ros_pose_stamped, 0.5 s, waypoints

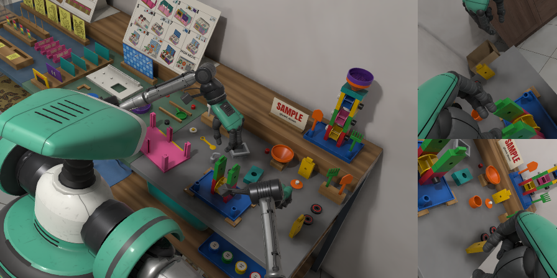R 440 -314 193, 10 -24 -97, 91 42 -1, 14, tips 15 26 124, 15 68 126, 6 43 74, -9 40 66, -21 39 59. L 533 -75 225, 0 -3 -100, 0 100 -3, 21, tips 15 -29 124, 23 -65 125, 6 -64 125, -10 -40 66, -22 -39 60. Base. Camera -253 -557 1079, 61 42 -67, 64 -77 10
right_pose: {position: {x: 0.4396, y: -0.3137, z: 0.1930}, orientation: {x: 0.533, y: 0.836, z: -0.074, w: 0.106}}
right_gripper: {position: 0.0144}
right_thumb: {thumb_x: 0.0151, thumb_y: 0.0261, thumb_z: 0.1240}
right_index: {index_x: 0.0153, index_y: 0.0677, index_z: 0.1256}
right_middle: {middle_x: 0.0061, middle_y: 0.0432, middle_z: 0.0741}
right_ring: {ring_x: -0.0095, ring_y: 0.0401, ring_z: 0.0660}
right_little: {little_x: -0.0211, little_y: 0.0394, little_z: 0.0593}
left_pose: {position: {x: 0.5333, y: -0.0747, z: 0.2246}, orientation: {x: -0.002, y: -1.000, z: 0.013, w: 0.000}}
left_gripper: {position: 0.0206}
left_thumb: {thumb_x: 0.0153, thumb_y: -0.0288, thumb_z: 0.1241}
left_index: {index_x: 0.0232, index_y: -0.0646, index_z: 0.1253}
left_middle: {middle_x: 0.0063, middle_y: -0.0642, middle_z: 0.1254}
left_ring: {ring_x: -0.0101, ring_y: -0.0403, ring_z: 0.0658}
left_little: {little_x: -0.0216, little_y: -0.0389, little_z: 0.0597}
base: {forward: 0.0000, left: 0.0000, turn_left: 0.000}

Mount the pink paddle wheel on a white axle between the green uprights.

right_pose: {position: {x: 0.4401, y: -0.3122, z: 0.1933}, orientation: {x: 0.533, y: 0.836, z: -0.075, w: 0.106}}
right_gripper: {position: 0.0146}
right_thumb: {thumb_x: 0.0151, thumb_y: 0.0259, thumb_z: 0.1240}
right_index: {index_x: 0.0149, index_y: 0.0677, index_z: 0.1254}
right_middle: {middle_x: 0.0057, middle_y: 0.0435, middle_z: 0.0738}
right_ring: {ring_x: -0.0095, ring_y: 0.0400, ring_z: 0.0659}
right_little: {little_x: -0.0217, little_y: 0.0395, little_z: 0.0588}
left_pose: {position: {x: 0.5337, y: -0.0733, z: 0.2244}, orientation: {x: -0.002, y: -1.000, z: 0.014, w: 0.000}}
left_gripper: {position: 0.0207}
left_thumb: {thumb_x: 0.0155, thumb_y: -0.0287, thumb_z: 0.1241}
left_middle: {middle_x: 0.0063, middle_y: -0.0643, middle_z: 0.1254}
left_ring: {ring_x: -0.0102, ring_y: -0.0404, ring_z: 0.0653}
left_little: {little_x: -0.0215, little_y: -0.0393, little_z: 0.0593}
base: {forward: 0.0328, left: 0.0839, turn_left: -0.002}
